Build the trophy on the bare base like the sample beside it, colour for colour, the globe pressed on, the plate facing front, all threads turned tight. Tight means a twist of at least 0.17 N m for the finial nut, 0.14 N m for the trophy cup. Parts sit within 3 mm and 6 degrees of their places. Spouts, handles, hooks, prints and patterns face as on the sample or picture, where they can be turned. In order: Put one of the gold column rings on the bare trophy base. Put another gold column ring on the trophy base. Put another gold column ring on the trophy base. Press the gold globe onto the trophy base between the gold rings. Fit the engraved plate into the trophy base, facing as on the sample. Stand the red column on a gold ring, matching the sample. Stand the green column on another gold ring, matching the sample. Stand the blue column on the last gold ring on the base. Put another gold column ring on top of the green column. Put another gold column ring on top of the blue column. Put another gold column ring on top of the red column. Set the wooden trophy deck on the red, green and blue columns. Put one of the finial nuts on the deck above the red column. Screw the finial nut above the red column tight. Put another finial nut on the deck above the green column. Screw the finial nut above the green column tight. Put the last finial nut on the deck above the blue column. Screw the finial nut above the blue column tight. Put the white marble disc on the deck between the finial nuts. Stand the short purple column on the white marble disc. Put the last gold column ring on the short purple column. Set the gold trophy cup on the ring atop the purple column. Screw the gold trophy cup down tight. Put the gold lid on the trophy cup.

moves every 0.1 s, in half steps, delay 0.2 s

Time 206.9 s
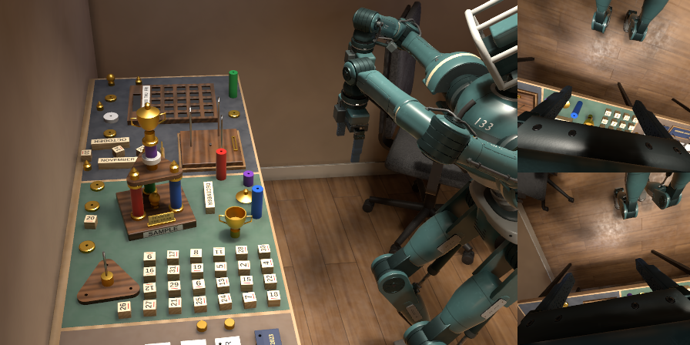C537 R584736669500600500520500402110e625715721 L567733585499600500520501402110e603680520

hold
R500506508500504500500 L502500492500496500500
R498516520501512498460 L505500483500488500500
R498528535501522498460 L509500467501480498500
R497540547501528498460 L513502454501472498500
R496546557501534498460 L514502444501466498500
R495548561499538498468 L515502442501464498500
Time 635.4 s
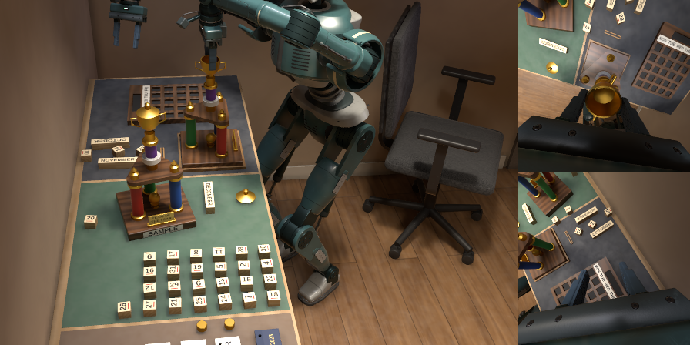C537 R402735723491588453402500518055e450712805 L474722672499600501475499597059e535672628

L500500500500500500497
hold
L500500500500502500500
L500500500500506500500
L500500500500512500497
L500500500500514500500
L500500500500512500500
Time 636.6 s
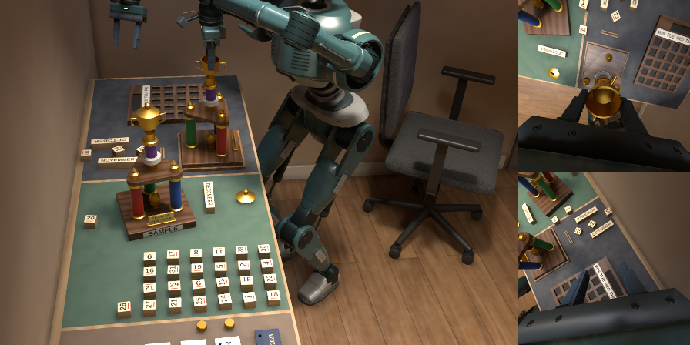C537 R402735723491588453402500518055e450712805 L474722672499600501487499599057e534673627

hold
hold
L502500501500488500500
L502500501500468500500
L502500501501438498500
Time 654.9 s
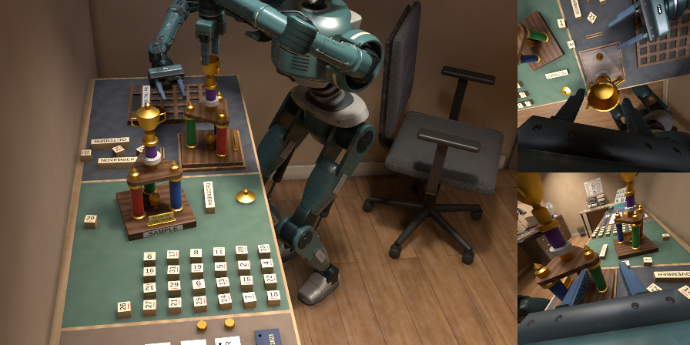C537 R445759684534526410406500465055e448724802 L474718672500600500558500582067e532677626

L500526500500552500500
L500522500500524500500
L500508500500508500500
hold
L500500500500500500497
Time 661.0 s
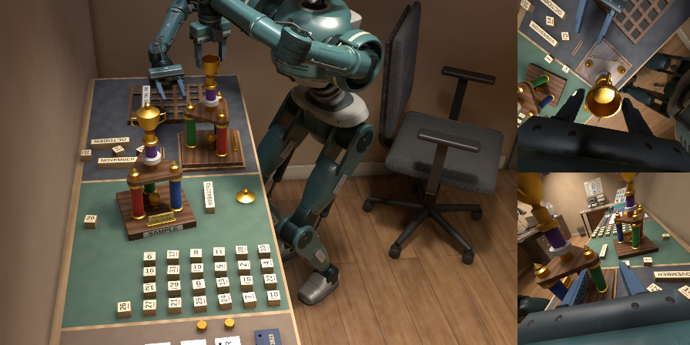C537 R445759684534526410406500465055e448724802 L474722672499600500581500558067e529683624

L500500500500500500497
hold
L500500500500500500497
hold
L500500500500500500497
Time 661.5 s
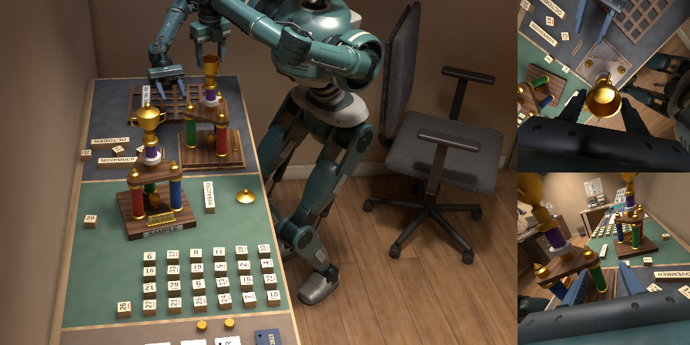C537 R445759684534526410406500465055e448724802 L474722672499600500581500558058e529683624

hold
L500500500500492500497
L500500500500456500500
L500500500500416500497
L500500500500398500500
L500500500500394500500e514472508
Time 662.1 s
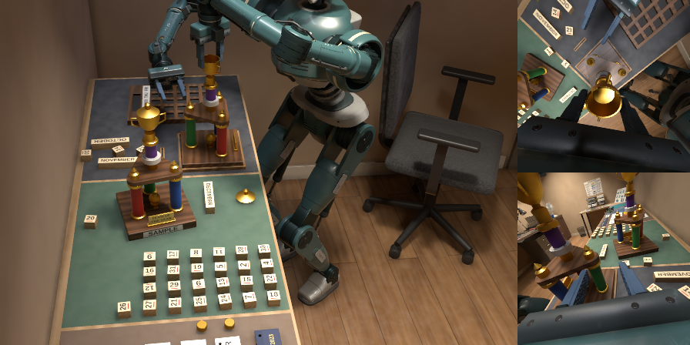C537 R445759684534526410406500465055e448724802 L474722672499600500560500580058e530681625

L500500500500392500500
L500500500500394500500
L500500500500392500500
L500500500501392498500
L500500500501392498500
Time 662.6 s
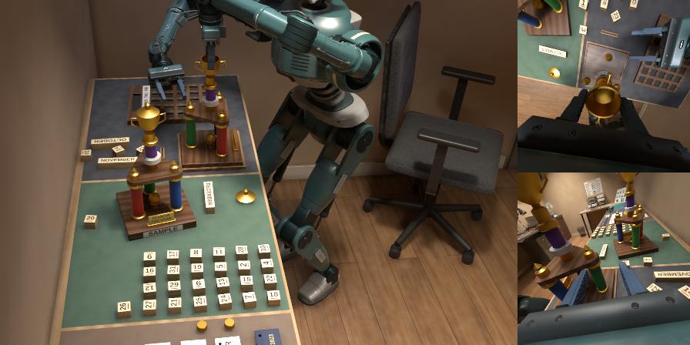C537 R445759684534526410406500465055e448725802 L474722672499600500458499591058e534674627

L500500500500394500500e516468517
L500500500500396500500
L500500500498392499500
L500500500498392499500
L500500500500394500500
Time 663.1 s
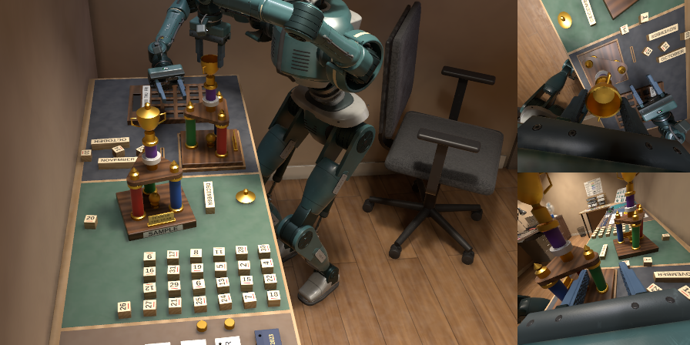C537 R445759684534526410406500465055e448725802 L474722672499600501403499524058e537666631

L500500500501394498500
L500500500501400498500
L500500500498438499500
L500500500500478500500
L500500500500496500500
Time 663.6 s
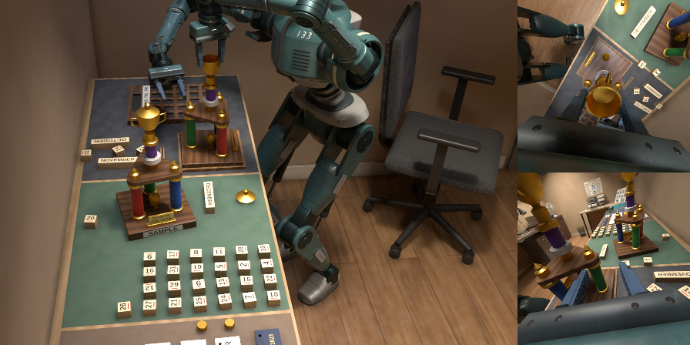C537 R445759684534526410406500465055e448725802 L474721672499600501418500443058e540660637

hold
L500500500500500500509
hold
hold
hold
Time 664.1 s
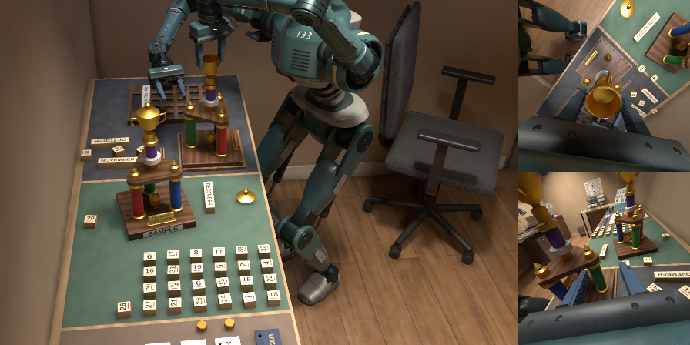C537 R445759684534526410406500465055e448725802 L474722673499600501419500441067e540660637

L501498498500504500500
L501484498500516500500
L500472500500534500500
L499478502500566500500
L499494502500594500500
L498500499500608500500
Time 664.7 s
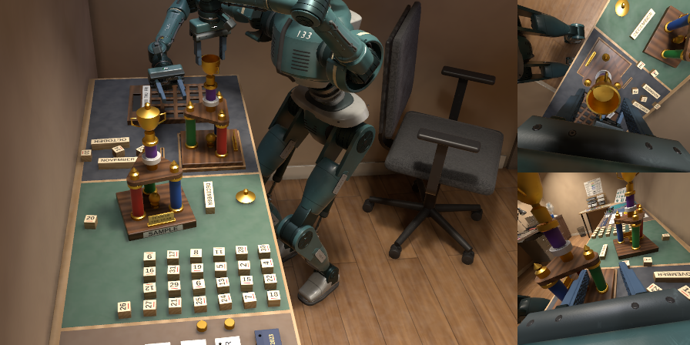C537 R445759684534526410406500465055e448725802 L474718672499600501410499457067e540661636

L500500500500612500500
L500500500500612500500e488524482
L500500500500612500500
L500500500499610502500
L500500500499610502500
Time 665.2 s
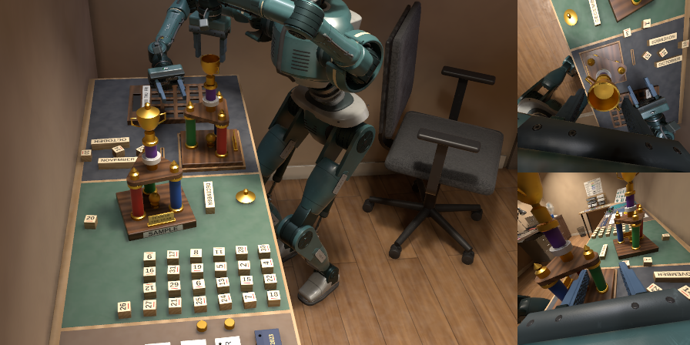C537 R445759684534526410406500465055e448725802 L474717672500600501421499561067e536669630

L500500500500612500500
L500500500500612500500
L500502500500612500500
L500500500500612500500
L499500502500612500500
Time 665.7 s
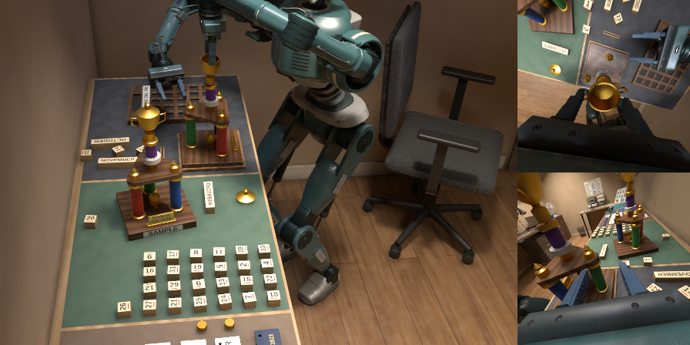C537 R445759684534526410406500465055e448725802 L474717672499600500510500599067e532676627

L500502500500606500500e491520493
L502516501500582500500
L500528500500552500500
L500522500500524500500
L500508500500508500500
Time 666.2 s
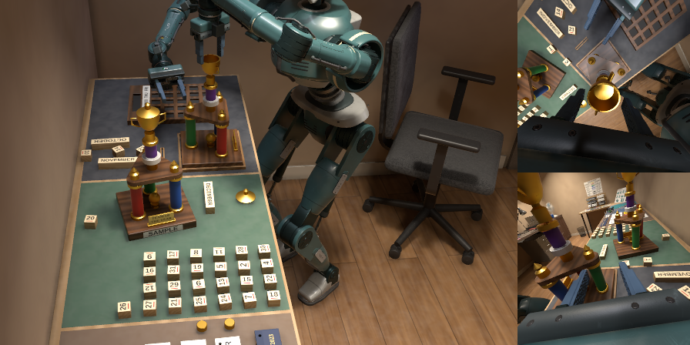C537 R445759684534526410406500465055e448724802 L474720672499600500577500564067e529682625

hold
L500500500500500500497
L500500500
L500500500500500500497
L500500500500500500497
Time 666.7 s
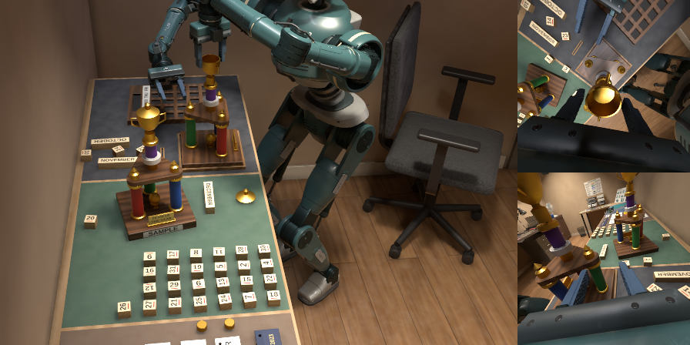C537 R445759684534526410406500465055e448724802 L474722672499600500582500558064e529683624

L500500500500500500497
L500500500500498500497
L500500500500498500497
L500500500500500500497
hold
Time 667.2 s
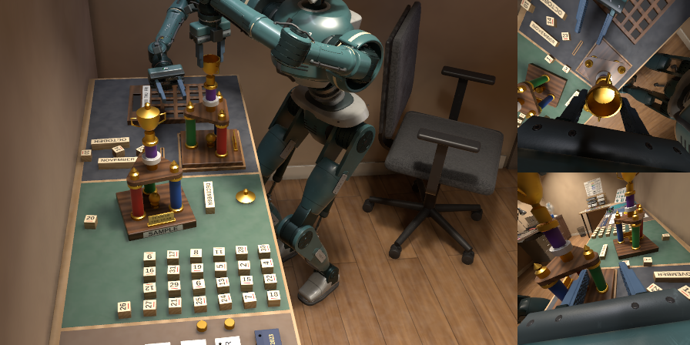C537 R445759684534526410406500465055e448724802 L474722672499600500581500558058e529683624

L500500500500500500497
L500500500500492500500
L500500500500456500500
L500500500500418500500
L500500500500398500497
L500500500500394500500
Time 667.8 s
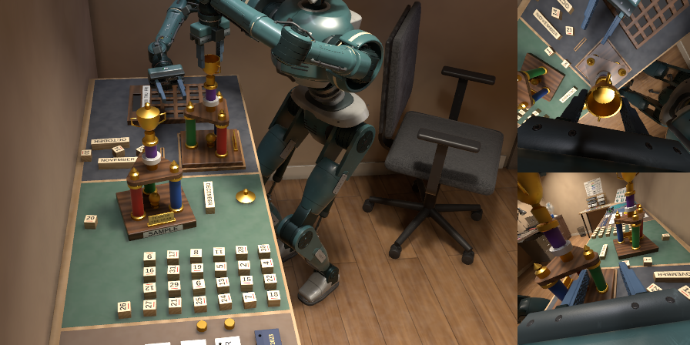C537 R445759684534526410406500465055e448724802 L474722672499600500560500580058e530681625

L500500500500394500500
L500500500500392500500e514470510
L500500500500394500500
L500500500500394500500
L500500500501392498500
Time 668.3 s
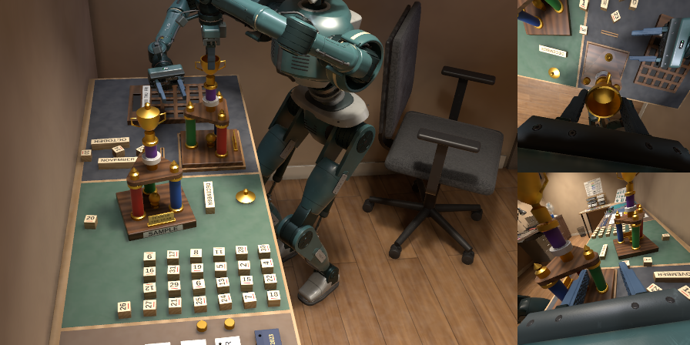C537 R445759684534526410406500465055e448724802 L474722672499600500467499594058e533675627

L500500500501392498500
L500500500500392500500
L500500500500394500500e515468521
L500500500498394499500
L500500500498392499500
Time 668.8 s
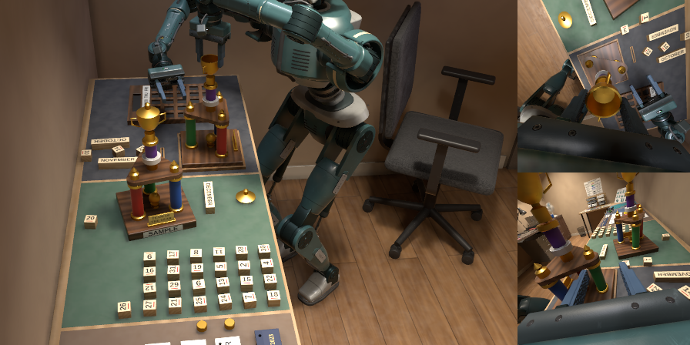C537 R445759684534526410406500465055e448724802 L474721672499600501401499515058e537667631

L501500498500392500500
L501500498501400498500
L500500500501438498500
L500500500500476500500
hold
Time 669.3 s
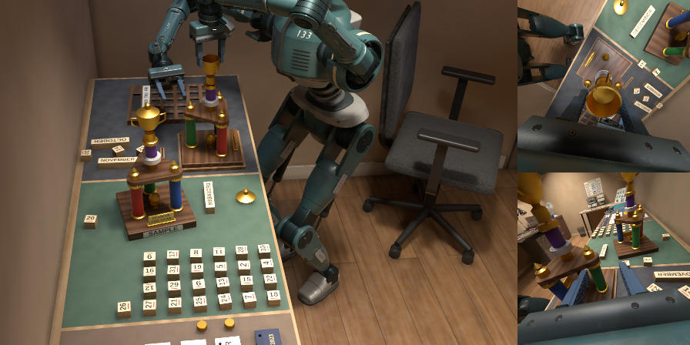C537 R445759684534526410406500465055e448725802 L474721673499600501419500442058e540661636

hold
L501500498500500500509
hold
hold
hold
L499498502500502500500
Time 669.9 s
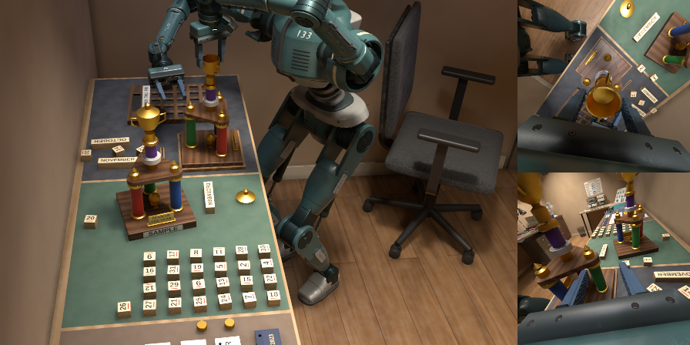C537 R445759684534526410406500465055e448725802 L474721672499600501419499442067e540661636

L499484502500516500500
L500472500500536500500
L501478498500566500500
L500494500500594500500
L500502500500608500500
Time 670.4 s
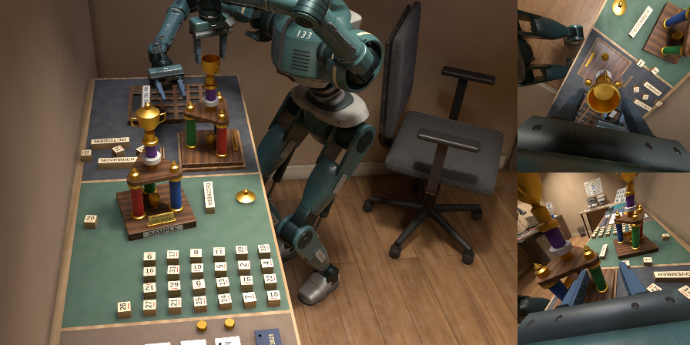C537 R445759684534526410406500465055e448724802 L474717672499600501406499465067e540662635

L500500500500610500500
L500500500500610500500
L500500500500610500500
L500500500500612500500
L499500502499612502500e489522488
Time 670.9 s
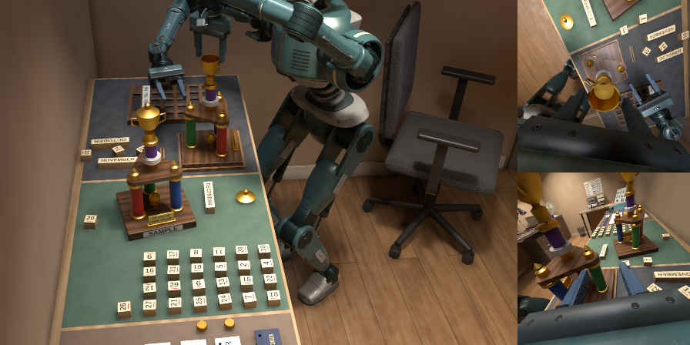C537 R445759684534526410406500465055e448724802 L474717672500600501421499561067e535670629

L499500502499612502500
L500500500500612500500
L500500500500612500500
L500500500500612500500
L500500500500610500500
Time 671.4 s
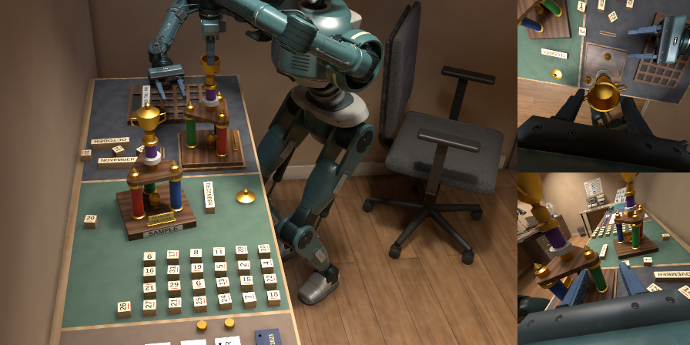C537 R445759684534526410406500465055e448724802 L474717672499600500521500598067e532677626

L500504500500604500500
L500516500500582500500
L500526500500552500500
L500520500500524500500
hold
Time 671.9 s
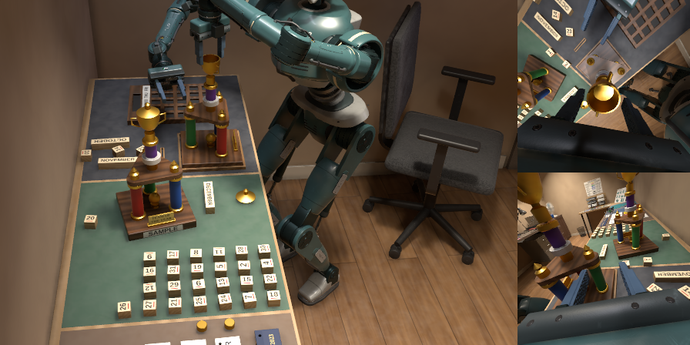C537 R445759684534526410406500465055e448724802 L474720672500600500579500561067e529684624

hold
L500500500500500500497
hold
L500500500500500500497
hold
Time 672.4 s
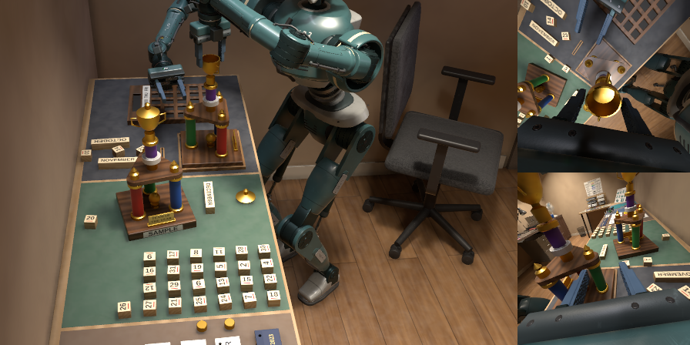C537 R445759684534526410406500465055e448724802 L474721672500600500581500558064e529684624

L500500500500500500497
hold
L500500500500500500497
hold
L500500500500492500497
L500500500500456500500e508486502
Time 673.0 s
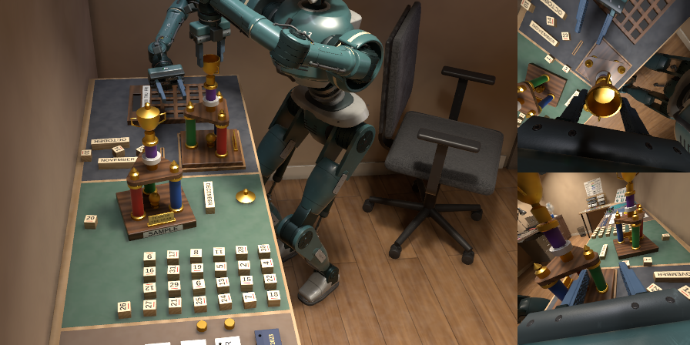C537 R445759684534526410406500465055e448724802 L474721672500600500581500558058e529684624

L500500500500418500497
L500500500500398500500
L500500500500392500500
L500500500500392500500
L500502500500394500500
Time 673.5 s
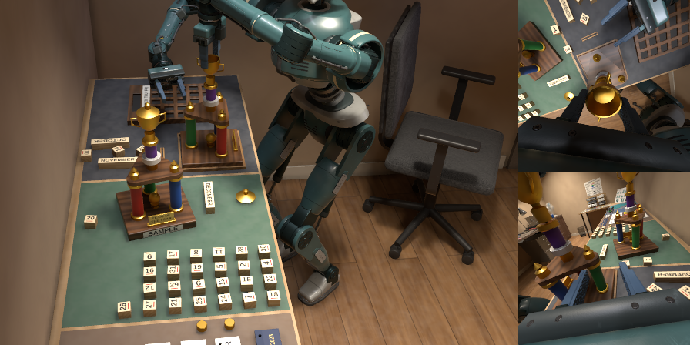C537 R445759684534526410406500465055e448725802 L474721672499600500524500597058e531679625

L500502500500394500500
L500502500500392500500e513470512
L500502500501394498500
L500502500501392498500
L500502500500394500500
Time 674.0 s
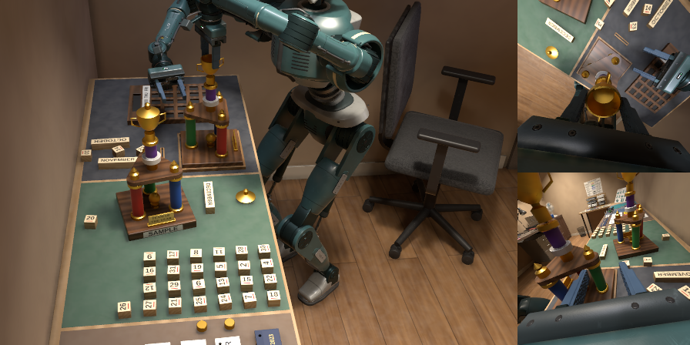C537 R445759684534526410406500465055e448724802 L474721672499600501433499574058e534673628

L500502500498394499500
L500502500498392499500
L500502500500392500500
L500502500501394498500e516468525
L500502500501400498500
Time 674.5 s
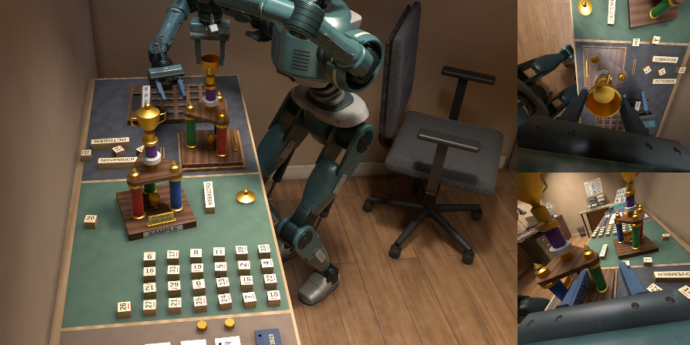C537 R445759684534526410406500465055e448724802 L474721672499600501403499476058e538665632

L500502500500436500500
hold
hold
hold
L500502500500500500509
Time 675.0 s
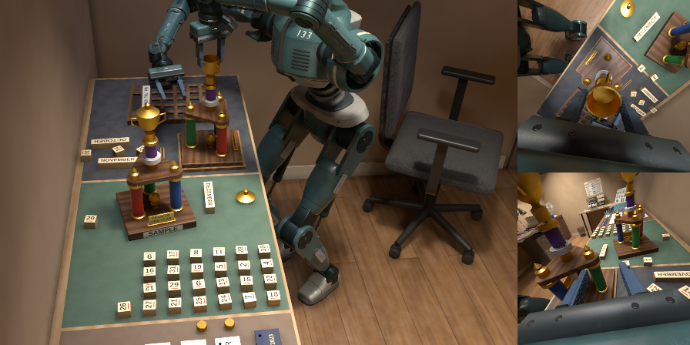C537 R445759684534526410406500465055e448724802 L474721673499600501419500441058e540661636

hold
hold
hold
L500490500500510500500
L501476498500524500500
L501474498500550500500
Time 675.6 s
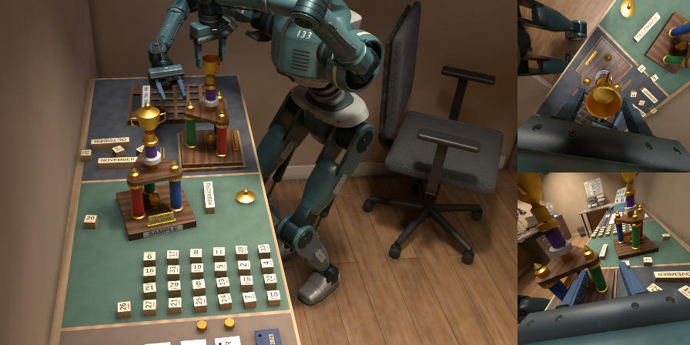C537 R445759684534526410406500465055e448724802 L474721673499600501418500443067e540661636

L500486500500582500500
L499496502500604500500
L500500500500610500500
L500500500500612500500
L500500500500610500500
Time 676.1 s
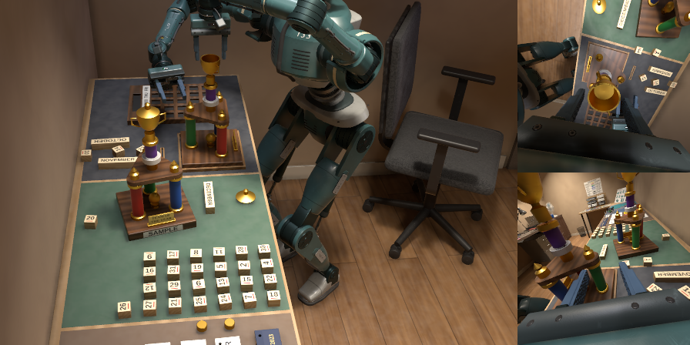C537 R445759684534526410406500465055e448724802 L474717672500600501400499505067e537666631

L500500500499610502500
L500500500499612502500
L500500500500610500500
L499500502500610500500
L499500502500612500500
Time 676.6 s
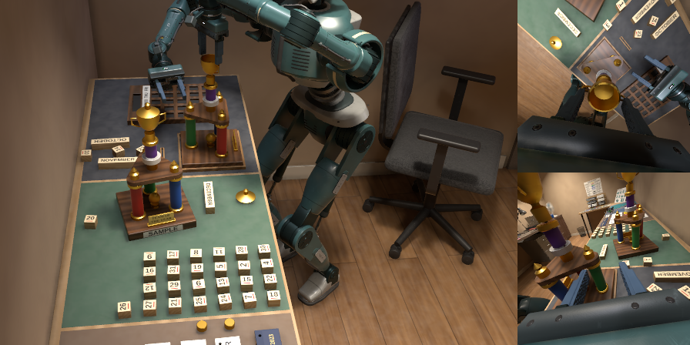C537 R445759684534526410406500465055e448724802 L474717672499600500451499587067e533674627

L500500500500612500500
L500500500500612500500e491520495
L500502500500612500500
L500508500500596500500
L500524500500566500500
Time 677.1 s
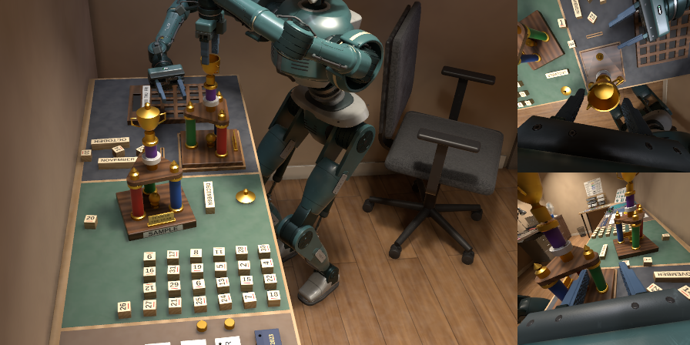C537 R445759683534526410406500465055e448725802 L474717672499600500549500587067e530681626

L500526500500536500500
L500514500
hold
L500500500500500500500
L500500500500500500497
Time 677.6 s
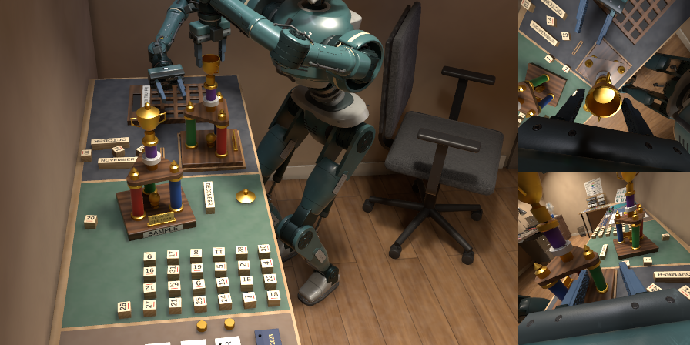C537 R445759684534526410406500465055e448725802 L474721672500600500581500558067e529684624

hold
L500500500500500500497
hold
L500500500500500500497
hold
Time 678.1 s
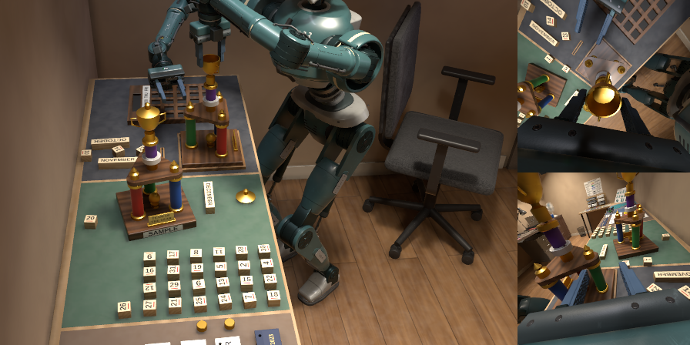C537 R445759684534526410406500465055e448725802 L474721672500600500581500558058e529684624

L500500500500500500497
hold
L500500500500500500497
hold
L500500500500476500497
L500500500500434500500
L500500500500404500500
L500500500500396500500
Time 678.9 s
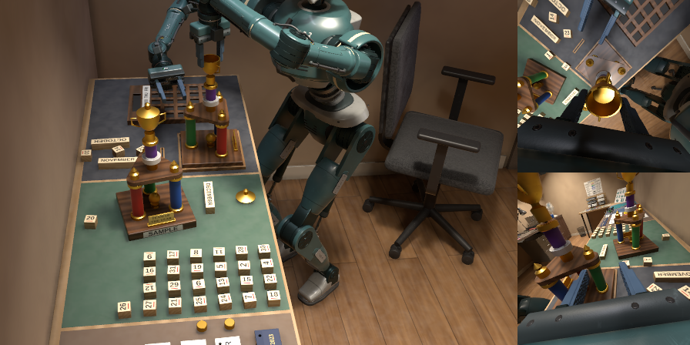C537 R445759684534526410406500465055e448725802 L474721672499600500559500581058e529683624

L500500500500394500500
L500500500500394500500e512470508
L500500500500392500500
L500500500500392500500
L500500500501392498500
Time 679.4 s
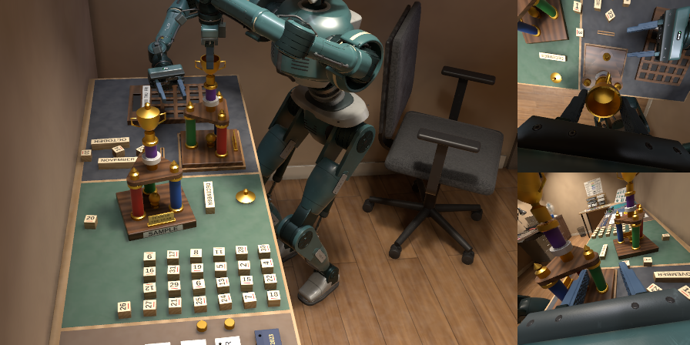C537 R445759684534526410406500465055e448724802 L474721672499600500466499594058e532676626

L500500500501394498500
L500500500500394500500
L500500500500396500500
L500500500498392499500
L500500500498392499500
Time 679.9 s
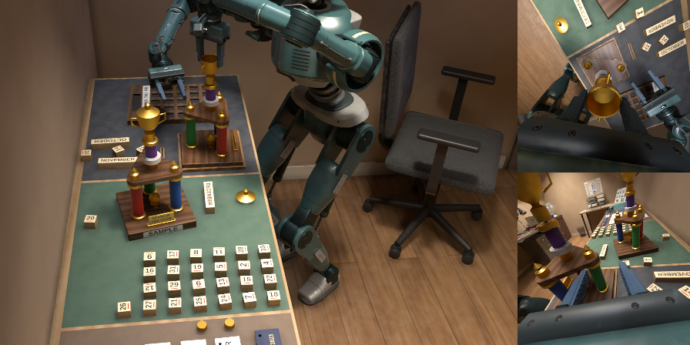C537 R445759684534526410406500465055e448724802 L474721672499600501406499534058e535670629

L500500500500392500500e516468523
L500500500501394498500
L500500500501418498500
L500500500500458500500
hold
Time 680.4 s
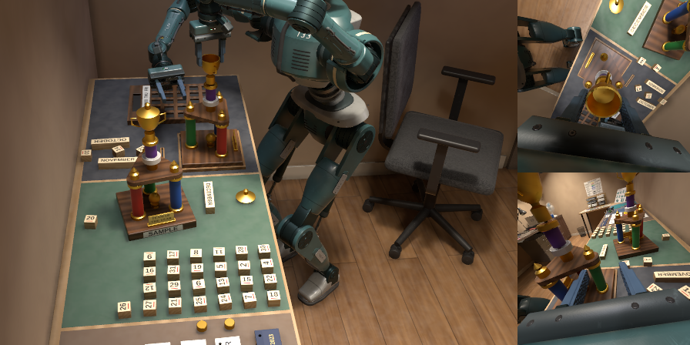C537 R445759684534526410406500465055e448724802 L474721672499600501418500443058e539663634

hold
L500500500500500500509
hold
hold
hold
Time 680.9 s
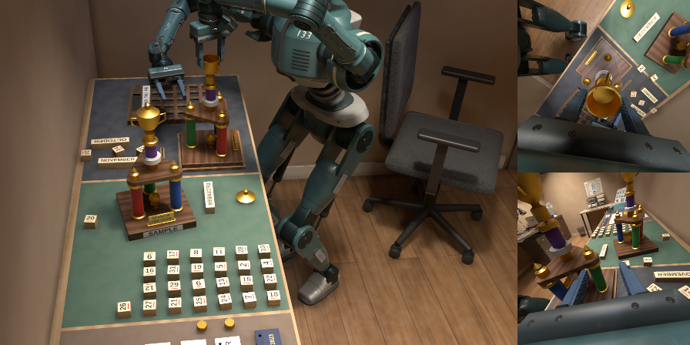C537 R445759684534526410406500465055e448724802 L474721672499600501419500441067e539662635

L500498500500504500500
L500486500500516500500
L500474500500534500500
L501478498500566500500
L500492500500596500500
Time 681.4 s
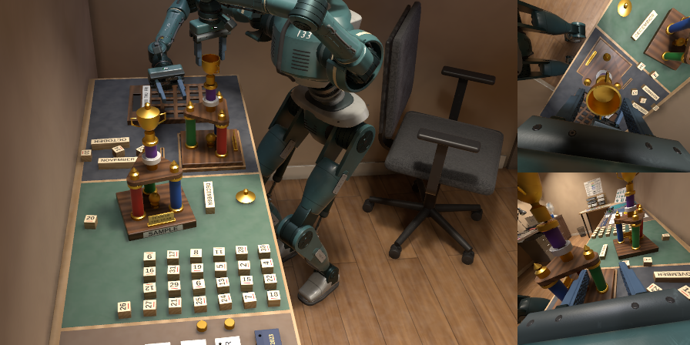C537 R445759684534526410406500465055e448724802 L474717673499600501410499457067e539663634

L500500500500610500500
L500500500500610500500
L500500500500612500500
L500500500500612500500
L500500500499610502500
